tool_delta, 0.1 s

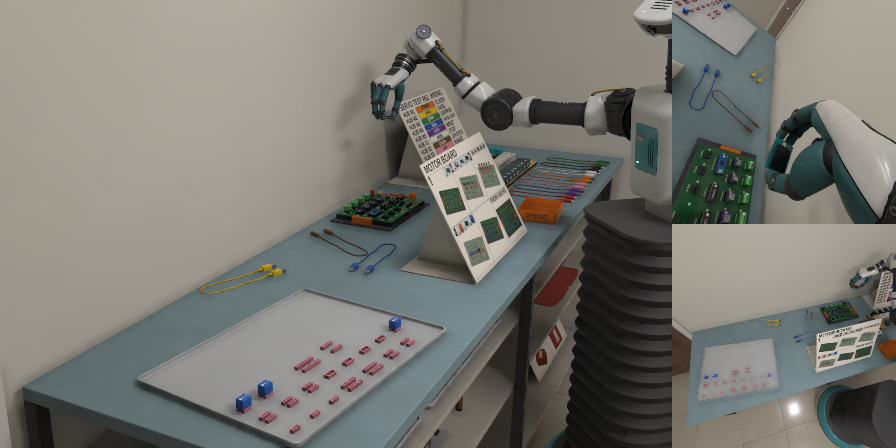R 142 428 2256, -14 98 -13, -65 -19 -73, 41, tips 15 19 124, 23 75 125, 6 74 125, -10 40 61, -21 40 55. Base. Camera 722, 0 31 95, 100 0 0

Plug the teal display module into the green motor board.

R503460540502500494485t500504500i501498500m500498500r500500501l500500500 B500500500
